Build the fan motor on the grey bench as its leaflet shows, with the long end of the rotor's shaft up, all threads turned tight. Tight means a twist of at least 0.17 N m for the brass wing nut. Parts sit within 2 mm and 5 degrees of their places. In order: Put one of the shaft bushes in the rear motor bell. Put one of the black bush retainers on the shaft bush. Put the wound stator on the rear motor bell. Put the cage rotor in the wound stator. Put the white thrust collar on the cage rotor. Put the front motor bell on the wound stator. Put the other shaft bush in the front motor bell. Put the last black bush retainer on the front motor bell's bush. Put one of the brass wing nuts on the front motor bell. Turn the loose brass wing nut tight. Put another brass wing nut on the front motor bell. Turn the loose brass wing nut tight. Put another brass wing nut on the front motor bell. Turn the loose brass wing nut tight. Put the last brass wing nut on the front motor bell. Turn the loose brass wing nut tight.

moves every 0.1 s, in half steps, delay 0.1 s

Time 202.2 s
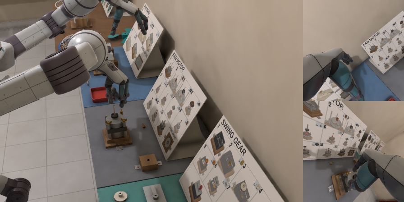C533 R459708582493598480583495444016t521533653i523583655m509554593e433628497 L469669663499600500400499495119t522514652i530370654m506370654e368680719

R531502501500462500500t500503500i500497500
R534508502502460499500t500503500i500495499m500500499e498502464
R537512502502460499500t500499500i500499500m499500500e498504461
R537510502502460499500t500499500e498506461
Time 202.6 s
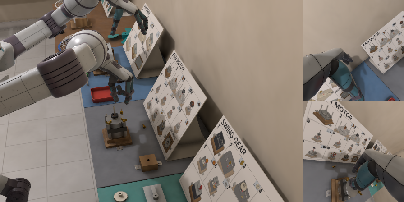C533 R465708582498598478594495467010t522536653i523578654m509554592e432629490 L469669663499600500400499495119t522514652i530370654m506370654e367679719

R537510502502460499500t500504499i500496499m500500499
R537510502502460499500t500500501i500501500m500500501
R534514502502460499500t500501500i500499500m501500500
R534514502503460500500i500503501m500500501
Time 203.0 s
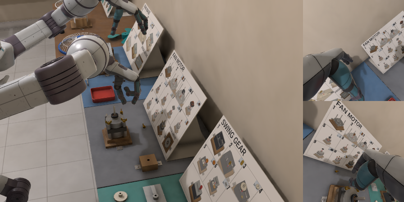C533 R473710583504597478600495495009t521537653i524577654m508554593e433632483 L469669663499600500400499495119t522514652i530370654m506370654e367679719

R533516500503460500500e499522453
R531516501503460500500e498520454
R526520501502460499500e499526456
R526524501502462499500e500530457
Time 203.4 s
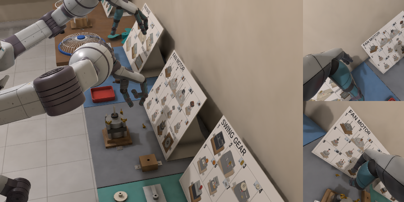C533 R479713583509598480597495522010t521537653i524579655m508554593e432636474 L469669663500600500400499495119t522514652i530370654m506370654e367679719

R527534499503466500500e502534463
R528546501503474500500e505534474
R524568502503484500500e513546490
R518582501e517552502
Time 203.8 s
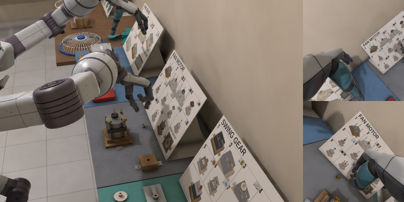C533 R485720584513598483590495542010t521537653i524579655m508554593e434643470 L469669663500600500400499495119t522514652i530370654m506370654e367679719

R510572500e514542505
R503550500
R498524501
R498512501
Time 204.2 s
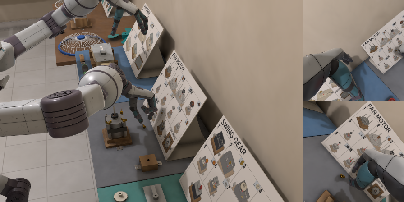C533 R487732584513598484590495543010t521537653i524579655m508554593e436649470 L469669663499600500400499495119t522514652i530370654m506370654e368680719

R500504500
hold
hold
hold
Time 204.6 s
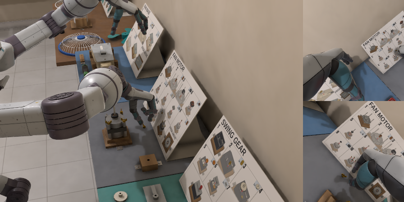C533 R487734584513598484590495543010t521537653i524579655m508554593e436650470 L469669663499600500400499495119t522514652i530370654m506370654e368680719

hold
R495514506500496500500
R494526512500492500500
R494536512
R498532507e506512511
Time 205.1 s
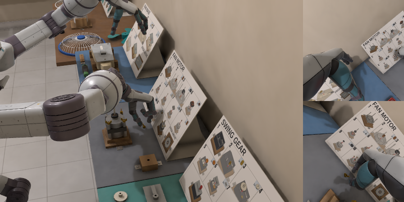C533 R486738586514598484588495547010t521537653i524579655m508554593e437653471 L469669663499600500400499495119t522514652i530370654m506370654e368680719

R497526502
R500518500
hold
hold
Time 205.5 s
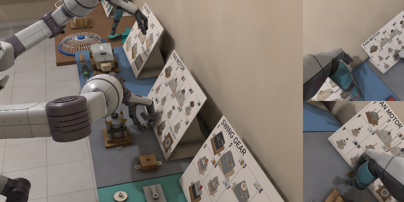C533 R486742586514598484588495547010t521537653i524579655m508554593e437654472 L469669663499600500400499495119t522514652i530370654m506370654e368679719

hold
Rt500502501i500496500
Rt500504501i500495500
Rt500504500i500494500
Rt500506500i501494500
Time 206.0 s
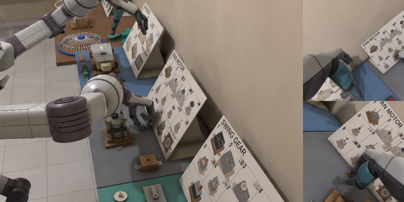C533 R486742586514598484588495547005t522539654i524575655m508554593e437655472 L469669663499600500400499495119t522514652i530370654m506370654e367679719

Rt500506500i501494500
Ri501494500
Rt500505500i501494500
Rt500505500
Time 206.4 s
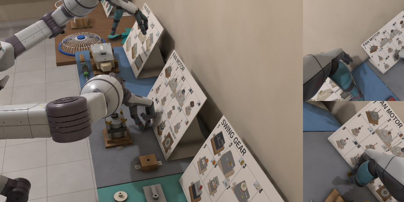C533 R486742586514598484588495547000t522545654i525569656m508554593e437655472 L469669663499600500400499495119t522514652i530370654m506370654e367679719

Rt500506500i500498500
Rt500504498i500495498
Rt501508496i502489496m500500497
Rt501512495i502486495m500499496
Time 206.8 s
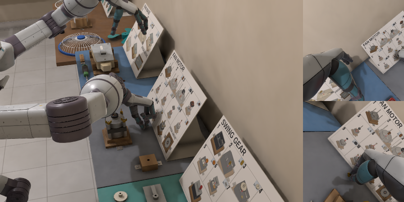C533 R486742586514598485588495547000t521547654i525566655m508554593e437654472 L469669663499600500400499495119t522514652i530370654m506370654e367679719

Rt501510497i501495498
R500498500t502510497i500499499m500500496
R500480500m500500496
R500460500m500500496
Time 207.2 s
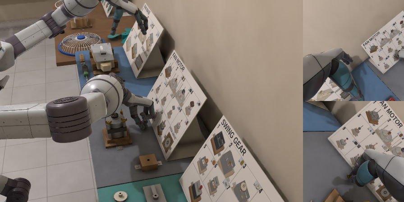C533 R486742586514598484588495547000t521545654i525562654m508554588e437654472 L469669663499600500400499495119t522514652i530370654m506370654e367680719

R498436501m500500496e489462496
R496426498e487458493
R490420497t502511497m501500496e483452488
R482422493t502510497m500501497e483458488
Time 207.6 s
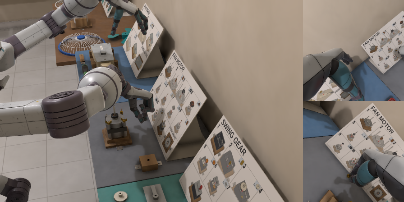C533 R485729586514598485588495546000t521545654i525563654m508554583e435646470 L469669664499600500400499495119t522514652i530370654m506370654e367679719

R469422489500496500500e477452480
R457420483m500501498
R436422476500494500500m500501499
R423424471498492501500t502512497i500497499e464456457
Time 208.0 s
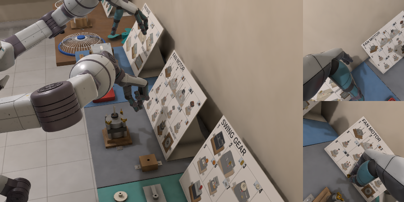C533 R480715584515598485587494548000t521545653i525563654m509555580e431639466 L469669664499600500400499495119t522514652i530370654m506370654e367679719

R417428467498492501500t503513496i501496498m500501499e468476449
R415432467498494501500t503515496i501494498e474494447
R411450465500494503500t503516495i501492497e474496449
R412472467500492503500t503517494i501491496e482512456
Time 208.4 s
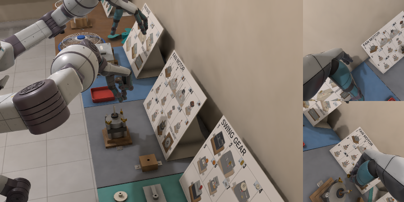C533 R463700577516598486585494552000t521546653i525563655m509556579e425634456 L469669664500600500400499495119t522514652i530370654m506370654e367679719

R433520475i502490496e503546468
R463562485e516558485
R488570494t504516495
R497550500498500501500t503512496i500495498
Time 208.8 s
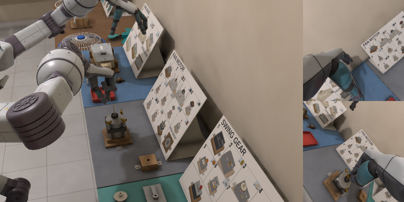C533 R450704572516598486583494555000t521546653i526562654m509556579e424642449 L469669663500600500400500495119t522514652i530370654m506370654e367679719

R498526501t503509498i500499500
R498512501
R500504500t503510497
Rm500499501
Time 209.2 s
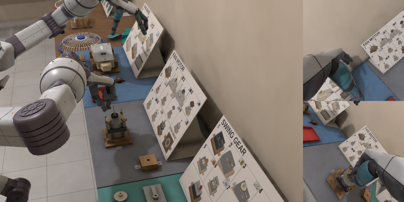C533 R449709572516598486583494556000t522547653i525565655m509556579e425644449 L469669663499600500400499495119t522514652i530370654m506370654e367679719

hold
Rt502507498i500494498
hold
hold
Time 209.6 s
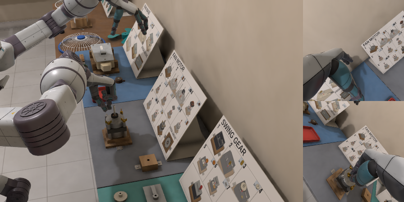C533 R450709572516598486583495556000t522548653i525566655m509555580e425644449 L469669663499600500400499495119t522514652i530370654m506370654e367679719

hold
R496514508
R494528515
R495532514i501493498
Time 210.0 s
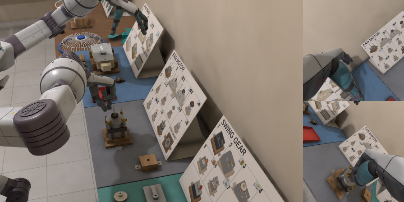C533 R449711573516598486583494556000t522548653i525566655m509555580e427646451 L469669663499600500400499495119t522514652i530370654m506370654e367679719

R499524506i501494498e506506508
R500516500
R499512498
R498508501
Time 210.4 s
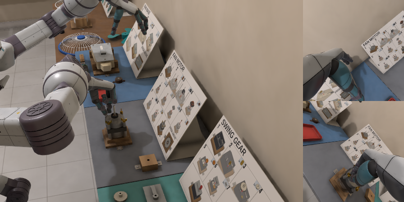C533 R449715574516598486583495556000t522548653i525566655m509555580e428647452 L469669663499600500400499495119t522514652i530370654m506370654e367679719

hold
Rt502508498i501492498
Rt503509498i502490497m500501499
R500502500t502507498i501491497
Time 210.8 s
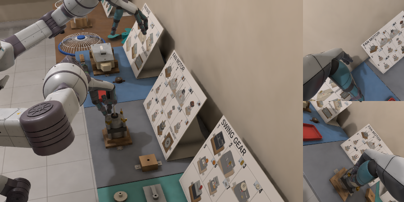C533 R449716574516598486583494556000t522549653i525567656m509555580e428647452 L469669663499600500400499495119t522514652i530370654m506370654e367679719

Rt501504499i500496499
Rt500500499i500501500m500499501
Ri500501500m500499501
Rt500499500i500502500
